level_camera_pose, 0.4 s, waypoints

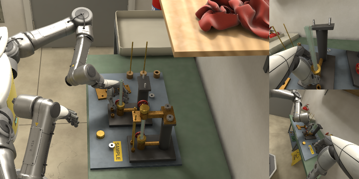R -219 1174 1027, 0 100 0, 70 0 71, 104, tips 9 -10 133, 25 112 135, 7 113 135, -11 113 131. L 3 1377 1373, 32 90 -31, -70 0 -71, 45, tips 14 -20 135, 26 -82 136, 7 -82 136, -11 -43 71. Base. Camera 1472, 3 68 73, 100 -5 0
R445794507500600500570500571104t500500500i500500500m500500500r500500500 L501844593532590469430500429045t500500500i500500500m500500500r500500500 B500500500

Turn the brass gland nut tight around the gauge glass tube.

L501844593532590469430500429032t501492500i500507500m500505500
